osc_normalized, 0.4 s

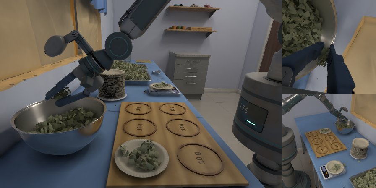R 853 78 169, 79 7 -60, 60 6 80, 16. Base. Camera 617 531 342, -6 -94 -33, -100 5 3

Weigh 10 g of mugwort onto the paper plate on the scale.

[0.003, 0.001, 0.002, -0.003, -0.005, -0.003, 0.65, 0.000, 0.000, 0.000]
